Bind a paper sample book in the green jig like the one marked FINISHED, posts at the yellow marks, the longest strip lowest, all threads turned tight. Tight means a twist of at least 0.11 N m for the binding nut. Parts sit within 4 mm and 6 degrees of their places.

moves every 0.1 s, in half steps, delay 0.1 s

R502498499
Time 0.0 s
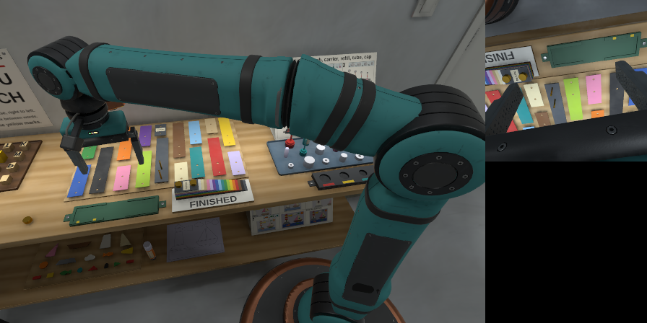C545 R430609354500600500404500473110

E503510
E510535
E519569
R502496499 E527601
E532619
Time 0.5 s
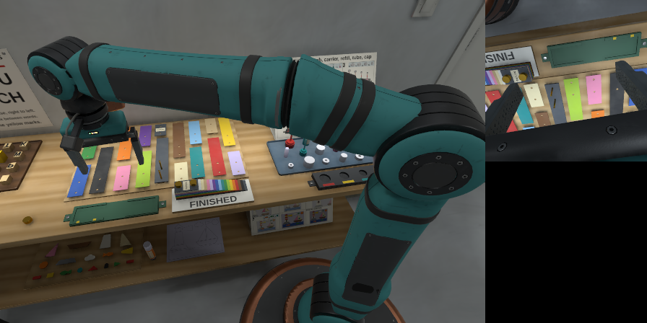C545 R430610354500600500404500473110

E532618
E527598
E517563
hold
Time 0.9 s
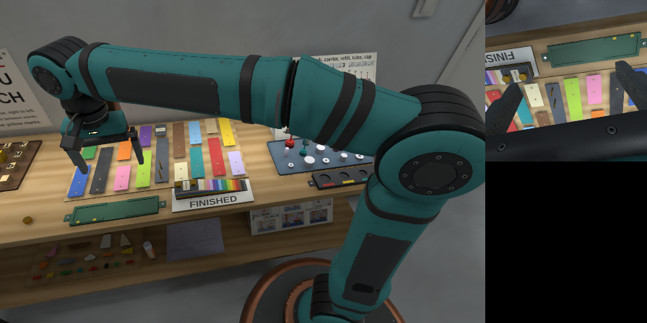C545 R430609354500600500404500473110

hold
hold
hold
hold
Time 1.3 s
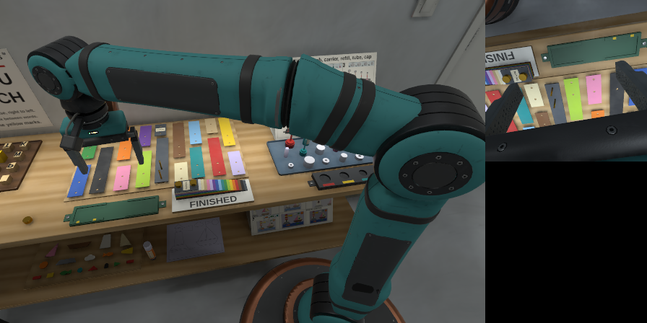C545 R430609354500600500404500473110

hold
E502499
E518486
E548463
E583435
E611413
E624402
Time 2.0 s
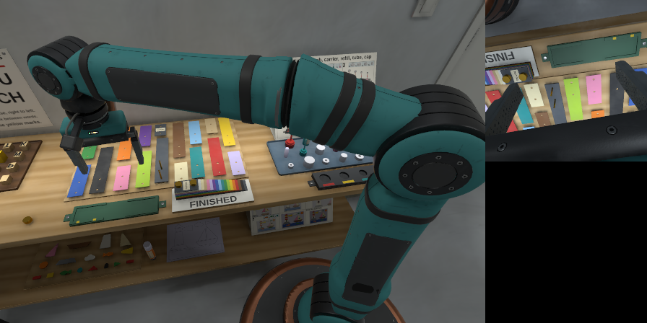C545 R430609354500600500404500473110

E619406
E595425
E560453
hold
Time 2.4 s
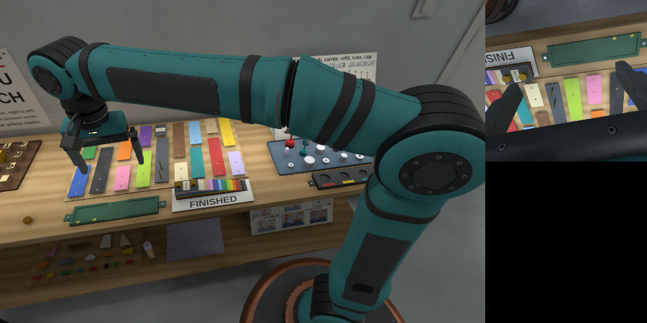C545 R430609354500600500404500473110

hold
hold
hold
hold
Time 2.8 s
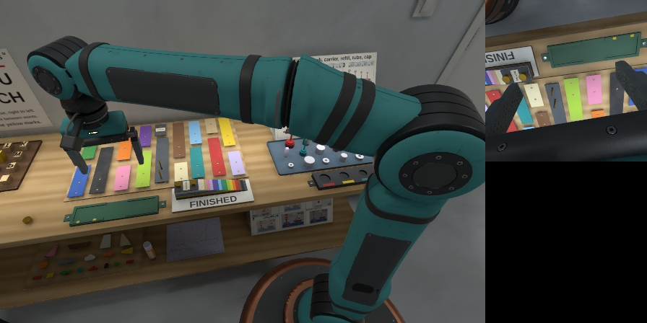C545 R430609354500600500404500473110

hold
E498500
E484501
E460502
E429503
E397503
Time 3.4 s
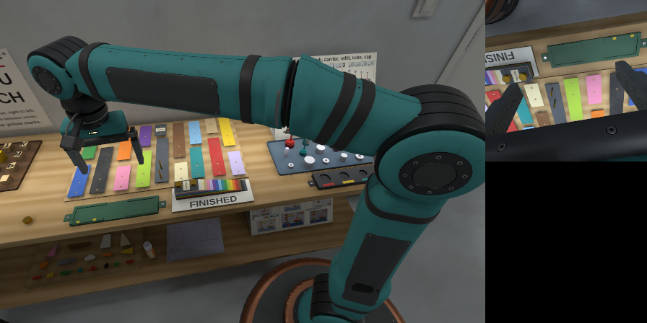C545 R430609354500600500404500473110

E369504
E348505
E335506
E331506
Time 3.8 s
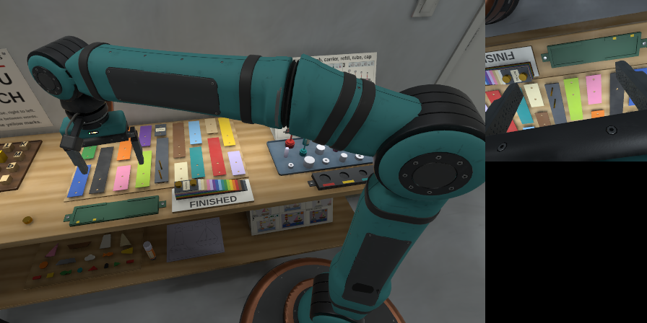C545 R430609354500600500404500473110

E336505
E350505
E372504
E401503
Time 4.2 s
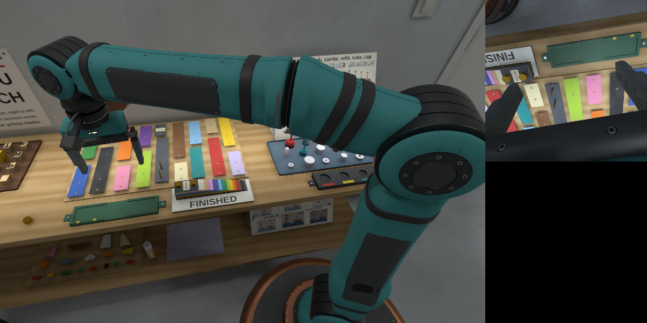C545 R430609354500600500404500473110

E435502
hold
hold
hold
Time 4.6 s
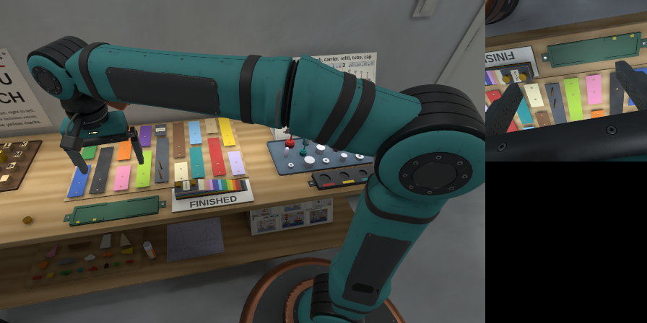C545 R430609354500600500404500473110

hold
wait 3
E509506
E534521
E568542
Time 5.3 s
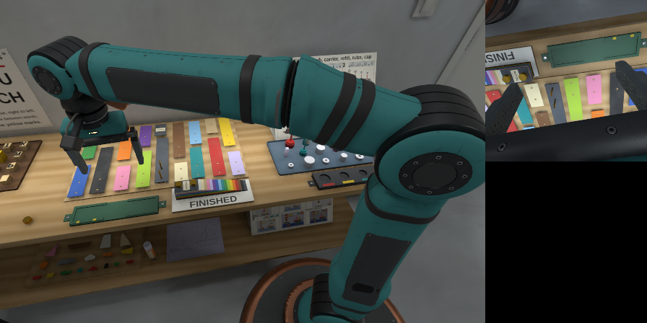C545 R430609354500600500404500473110

E602563
E625578
E633584
E624578
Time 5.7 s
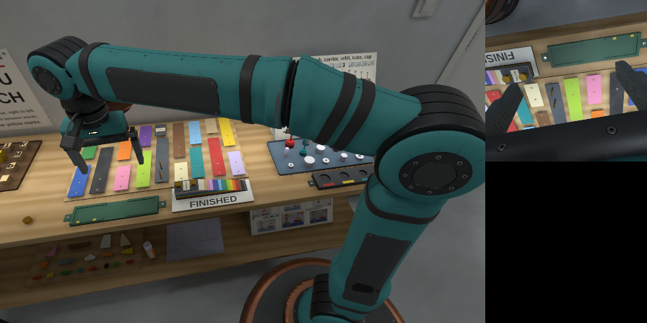C545 R430609354500600500404500473110

E599562
E562539
hold
hold
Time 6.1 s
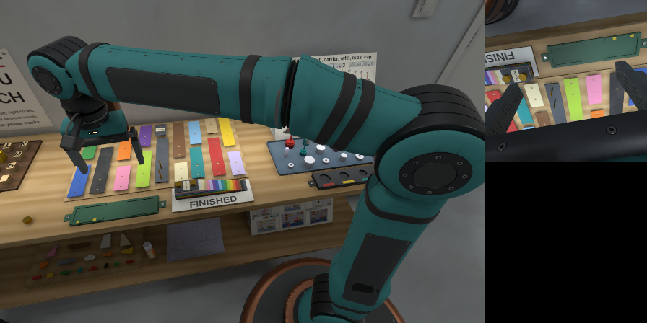C545 R430609354500600500404500473110

hold
hold
hold
hold
R504512524
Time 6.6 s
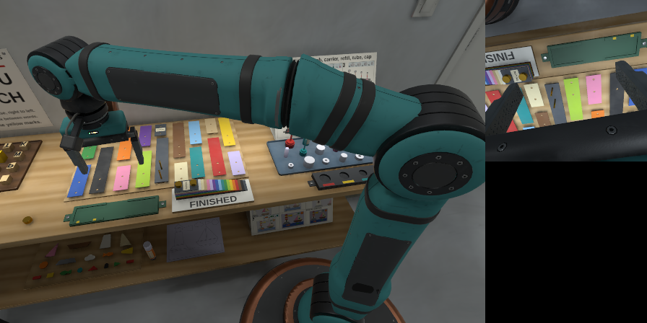C545 R430609354500600500404500473110

R506528552500502500500
R510550588500504500500
R510562611500504500460
R512570624502506501460
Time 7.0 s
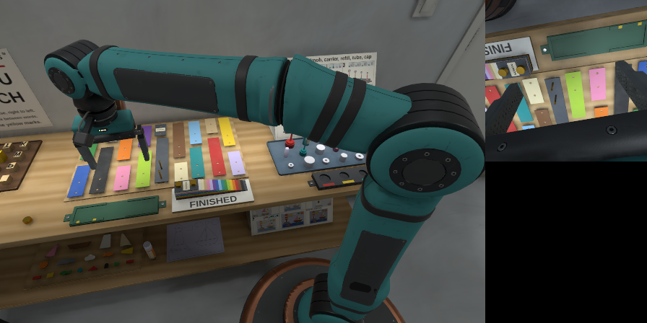C545 R430615364500600500403500474106

R511572627502506501460
R513572625502506501476
R513574623
R513572616502504500500
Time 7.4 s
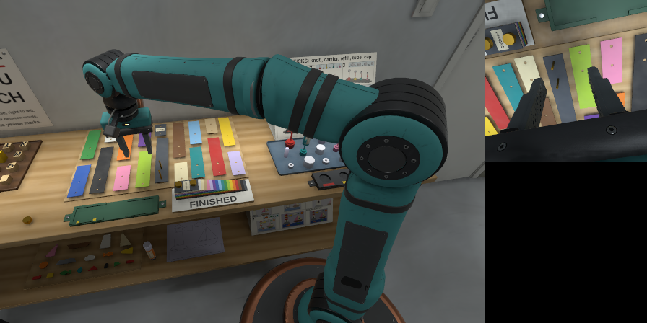C545 R432628385500600499403500477050

R511572611502504500500
R510572601502504500500
R508572592
R508564569502502500500
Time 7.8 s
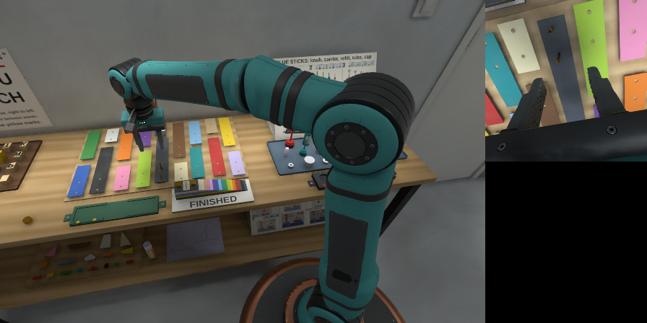C545 R433641404500600499402500479050

R506552548502502500500
R505532524
hold
hold
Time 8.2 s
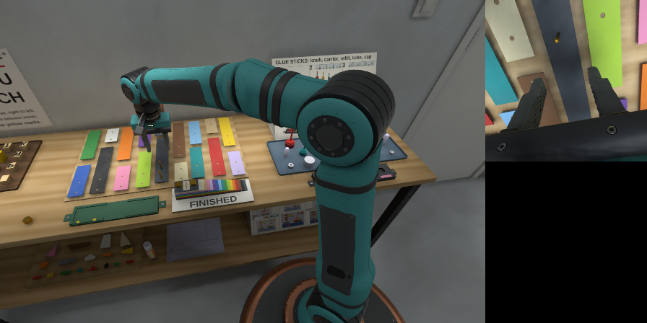C545 R434650413500600500402500480050

hold
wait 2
R502494498
hold
hold
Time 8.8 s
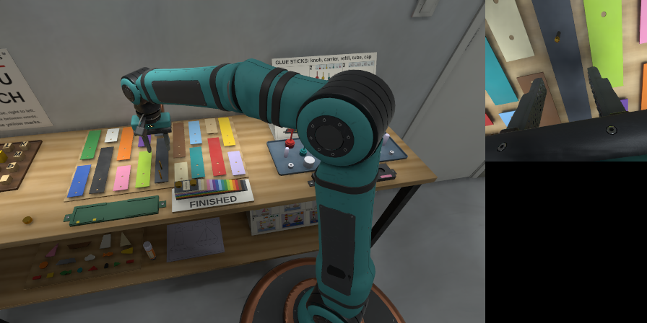C545 R434650413500600500402500480050

hold
R502496498
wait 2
R502518498
R502540498
R502560498
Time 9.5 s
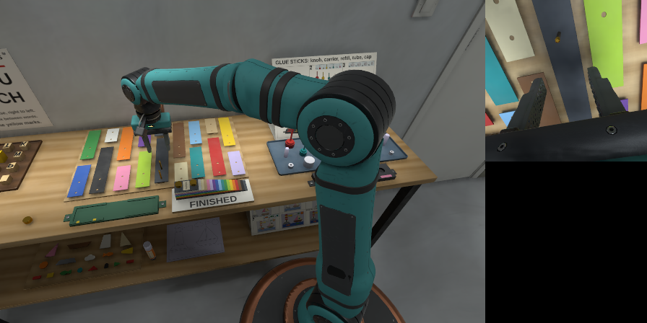C545 R434651412500600500402500480050

R502560500
R502548498
R502532498
R502516498
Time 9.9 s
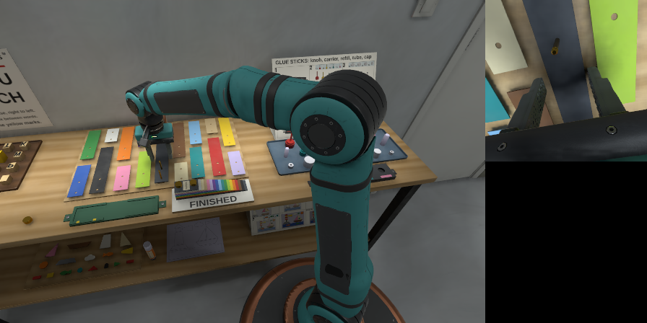C545 R434661413500600500402500480050

R502506498500500500490
hold
hold
hold
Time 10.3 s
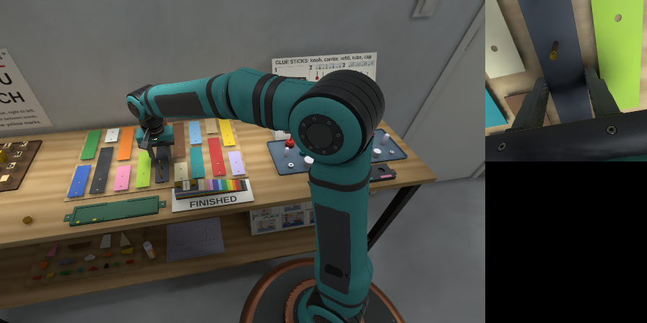C545 R434662412500600500402500480043

hold
R500496500500500500495
hold
hold
R502498498
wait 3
R500476492500506500500
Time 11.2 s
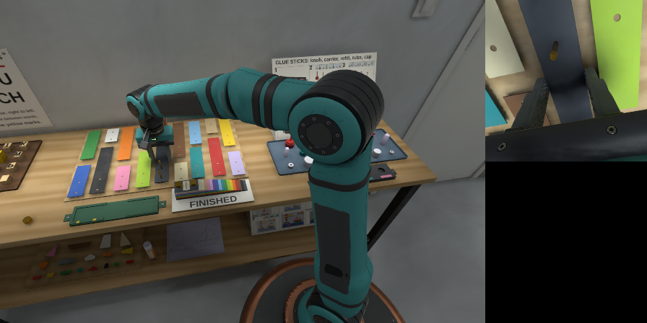C545 R434662413500600500402500480043

R494456480500516500500
R479430451500542502500
R464422423500566502500
R453432400500586500500
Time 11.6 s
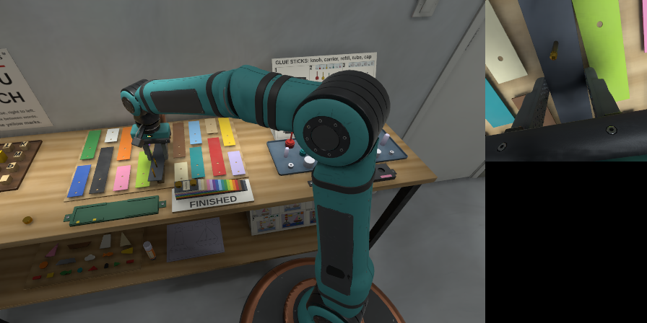C545 R432655408500600500400500494043

R448450390500594500500
R446474386498598500500
R445486387498598501500
R444498385498598501500
